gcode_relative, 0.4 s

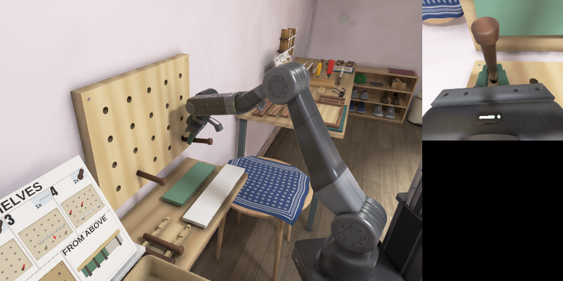R 486 -553 160, 27 -32 -91, 53 84 -14, 19. Base. Camera 544 546 743, -11 -87 -47, -99 12 2

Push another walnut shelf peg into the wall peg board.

G91 G1 X-8.3 Y4.0 Z0.1 A-0.6 B-1.1 C0.1 S0.0
M100 (base) 0.6 -0.4 0.1
